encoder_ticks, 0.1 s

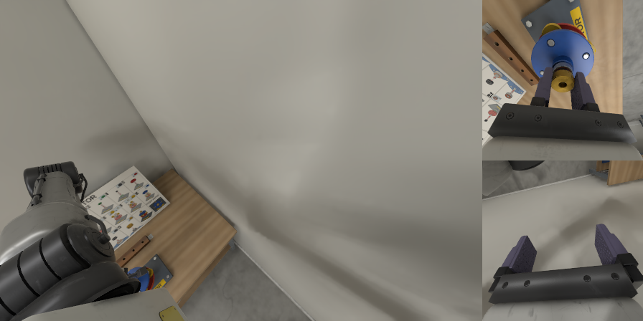R joints 151 53 -88 136 -28 96 -92, 189 -193 792, 0 0 -100, 0 100 0, 94. L joints -4 71 -114 126 -31 -60 -101, -110 340 179, 0 0 -100, -58 -82 0, 31. Torso joints 703. Base. Camera 212 47 960, 41 37 -83, 67 -74 0
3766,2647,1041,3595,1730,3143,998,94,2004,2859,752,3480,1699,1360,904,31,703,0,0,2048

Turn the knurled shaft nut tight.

3766,2646,1041,3595,1729,3143,998,94,2051,2853,700,3482,1701,1351,600,23,703,0,0,2048
